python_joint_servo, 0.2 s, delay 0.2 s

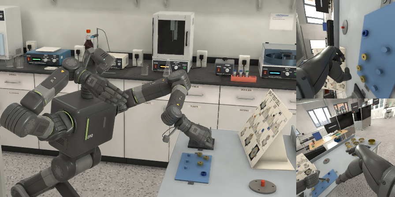R joints 143 56 -63 132 87 -95 129, 369 -140 372, 52 63 -58, 82 -56 12, 96, tips 15 -12 123, 21 106 124, 4 106 125, -13 107 122, -28 104 102. L joints 126 29 -114 106 59 -92 55, 568 209 83, 6 66 -75, -100 9 0, 17, tips 17 -25 106, 17 -70 108, 7 -44 75, -10 -41 66, -22 -39 59. Torso joints 173. Base. Camera 1323 -1306 819, -55 78 -29, 81 58 1
right.servo_j([2.496, 0.982, -1.096, 2.309, 1.527, -1.651, 2.260])
right.gripper.move(0.096)
right.move_thumb(0.015, -0.012, 0.123)
right.move_index(0.021, 0.106, 0.124)
right.move_middle(0.004, 0.106, 0.125)
right.move_ring(-0.013, 0.107, 0.122)
right.move_little(-0.028, 0.104, 0.102)
left.servo_j([2.206, 0.513, -1.994, 1.844, 1.029, -1.610, 0.968])
left.gripper.move(0.017)
left.move_thumb(0.017, -0.025, 0.106)
left.move_index(0.017, -0.070, 0.108)
left.move_middle(0.007, -0.044, 0.075)
left.move_ring(-0.010, -0.041, 0.066)
left.move_little(-0.022, -0.039, 0.059)
torso.move(0.173)
base.move(0.000, 0.000, 0.000)

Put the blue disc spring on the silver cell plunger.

right.servo_j([2.492, 0.985, -1.097, 2.313, 1.526, -1.648, 2.262])
left.servo_j([2.071, 0.225, -1.988, 1.529, 1.006, -1.576, 0.963])
torso.move(0.174)
